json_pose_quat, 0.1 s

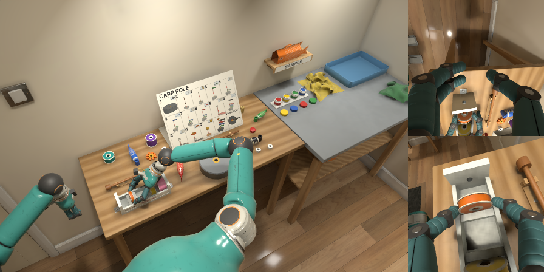R 517 -34 48, 5 69 -72, 98 -17 -9, 61, tips 0 -34 146, 12 31 149, -12 57 147. L 532 195 122, 21 -5 -98, 98 -1 21, 31, tips 0 25 145, 12 -23 146, -12 -23 147. Base. Camera -224 57 1151, 59 -34 -73, -50 -87 0
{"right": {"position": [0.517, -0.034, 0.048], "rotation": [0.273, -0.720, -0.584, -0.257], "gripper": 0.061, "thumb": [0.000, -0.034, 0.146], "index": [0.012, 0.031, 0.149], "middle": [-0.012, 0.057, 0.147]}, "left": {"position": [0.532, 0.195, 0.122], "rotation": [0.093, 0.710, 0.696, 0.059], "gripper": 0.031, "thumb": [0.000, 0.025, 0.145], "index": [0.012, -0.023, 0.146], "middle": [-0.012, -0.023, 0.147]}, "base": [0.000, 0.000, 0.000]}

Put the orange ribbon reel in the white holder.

{"right": {"position": [0.516, -0.034, 0.046], "rotation": [0.273, -0.721, -0.584, -0.254], "gripper": 0.089, "thumb": [0.000, -0.057, 0.145], "index": [0.012, 0.051, 0.149]}, "left": {"position": [0.533, 0.195, 0.122]}}
